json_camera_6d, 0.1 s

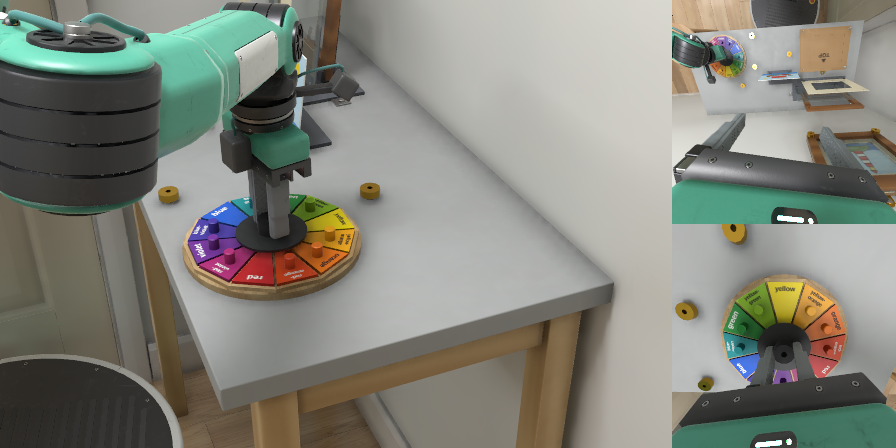R -72 -6 1026, 2 84 54, 53 45 -72, 27. L -57 -573 1037, 2 84 54, -13 -53 84, 110. Camera 1383, -2 -84 -54
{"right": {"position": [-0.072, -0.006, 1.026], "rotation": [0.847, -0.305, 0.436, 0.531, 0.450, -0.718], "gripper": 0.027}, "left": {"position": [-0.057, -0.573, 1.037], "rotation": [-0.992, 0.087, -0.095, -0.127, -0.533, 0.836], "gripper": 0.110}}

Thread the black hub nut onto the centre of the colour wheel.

{"right": {"position": [-0.072, -0.003, 1.026], "rotation": [0.967, -0.154, 0.204, 0.255, 0.514, -0.819], "gripper": 0.018}, "left": {"position": [-0.057, -0.573, 1.037], "rotation": [-0.992, 0.088, -0.095, -0.127, -0.533, 0.836], "gripper": 0.110}}
